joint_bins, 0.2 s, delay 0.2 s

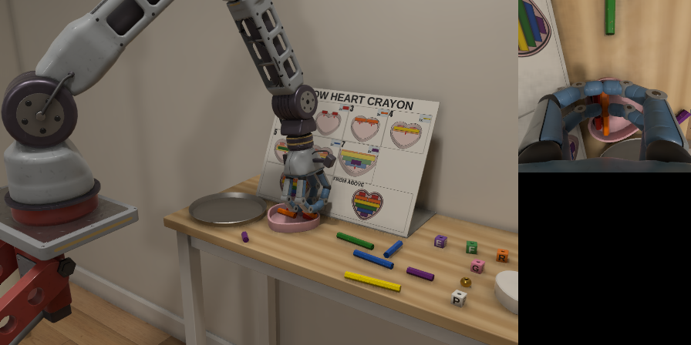R joints 30 43 112 156 -23 -2, 719 -298 34, -2 -17 -99, -100 9 0, 0, tips 18 -8 130, 18 5 130, -18 12 130, -18 -12 130. Torso joints 426. Base. Camera -235 -923 535, 73 59 -33, 62 -78 -3

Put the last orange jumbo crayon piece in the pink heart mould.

128 129 128 127 128 129 1 128 128 127 128 127 127 128 127 128 128 129 128 128 128 128 128
